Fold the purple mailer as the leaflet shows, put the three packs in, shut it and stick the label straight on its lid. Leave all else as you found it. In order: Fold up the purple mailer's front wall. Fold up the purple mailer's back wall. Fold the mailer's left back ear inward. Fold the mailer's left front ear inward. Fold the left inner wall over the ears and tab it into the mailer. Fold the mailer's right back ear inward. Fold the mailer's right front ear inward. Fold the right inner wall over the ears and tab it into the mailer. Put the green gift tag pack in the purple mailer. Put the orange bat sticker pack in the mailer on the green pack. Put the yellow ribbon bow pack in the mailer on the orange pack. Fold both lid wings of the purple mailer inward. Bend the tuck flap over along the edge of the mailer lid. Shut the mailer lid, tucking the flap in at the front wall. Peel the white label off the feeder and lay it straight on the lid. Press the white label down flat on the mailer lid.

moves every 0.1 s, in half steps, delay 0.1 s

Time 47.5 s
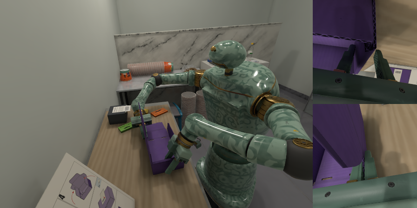C528 R479629397522542412403503477003e496588510 L502629351445581480522491403039e583575311

hold
hold
L504508490
L504514490
L504524490
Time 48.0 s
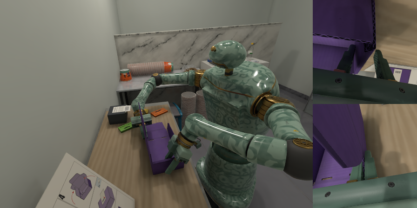C528 R479629397522542412403503477003e496588510 L503629351444581480522491403039e583575311

L503532492
L503534492
L503530492
L503528492
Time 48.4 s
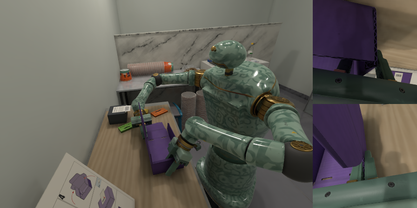C528 R479629397522542412403503477003e496588510 L503633352444581480522491403038e583577311

L503526492
hold
hold
hold
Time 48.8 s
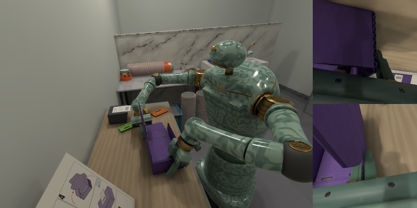C528 R479629397522542412403502477003e496588510 L503634352446582480522491403038e582577311

L500522492496498501500
L500524492
hold
L500526492
hold
L500528492
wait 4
L499510493493498501500
L500494494490498501500
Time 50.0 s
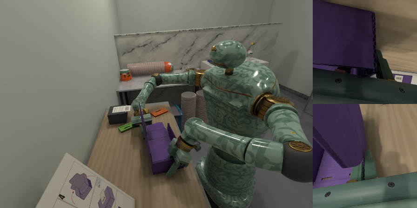C528 R479629398522542412403502477003e496588510 L503634352446582480522491403038e582577312

L497488494
L497484494
L500486492
L503490489
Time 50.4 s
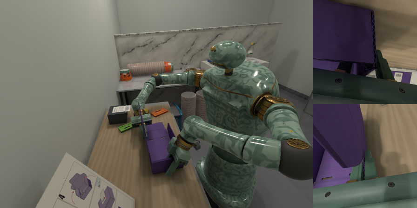C528 R478629398522541411403503478003e497589511 L503632351446581477522488403037e581575312

L504498490
L503506492
L503510494
L501514496
